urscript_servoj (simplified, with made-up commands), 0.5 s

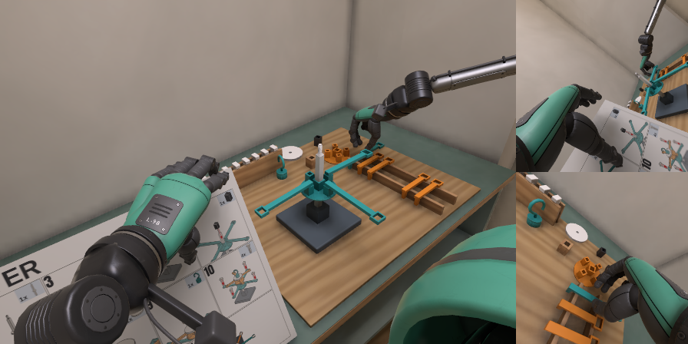R joints 106 64 -117 102 53 -42 58, 583 -293 76, 9 -1 -100, 100 1 9, 18, tips 15 30 124, 24 63 126, 6 63 125, -10 40 66, -21 39 60. L joints -5 40 37 134 102 -67 -46, 405 250 266, 54 -39 -74, -34 70 -62, 96, tips 15 12 123, 21 -106 124, 4 -106 125, -13 -107 122, -28 -104 102. Torso joints 253. Base. Camera 75 360 565, 70 -43 -57, -57 -82 -9
right: servoj([1.8567, 1.1124, -2.0383, 1.7794, 0.9325, -0.7372, 1.0129])
right: rq_move(208)
right: set_thumb([0.015, 0.030, 0.124])
right: set_index([0.024, 0.063, 0.126])
right: set_middle([0.006, 0.063, 0.125])
right: set_ring([-0.010, 0.040, 0.066])
right: set_little([-0.021, 0.039, 0.060])
left: servoj([-0.0904, 0.6961, 0.6510, 2.3372, 1.7743, -1.1622, -0.8031])
left: rq_move(0)
left: set_thumb([0.015, 0.012, 0.123])
left: set_index([0.021, -0.106, 0.124])
left: set_middle([0.004, -0.106, 0.125])
left: set_ring([-0.013, -0.107, 0.122])
left: set_little([-0.028, -0.104, 0.102])
set_torso([0.253])
set_base([0.000, 0.000, 0.0000])

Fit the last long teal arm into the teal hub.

right: servoj([1.7917, 1.0941, -2.0380, 1.7487, 0.8722, -0.6831, 1.0567])
right: rq_move(206)
right: set_middle([0.006, 0.063, 0.126])
right: set_ring([-0.010, 0.041, 0.066])
right: set_little([-0.022, 0.039, 0.059])
left: servoj([-0.0909, 0.6954, 0.6521, 2.3372, 1.7750, -1.1628, -0.8037])
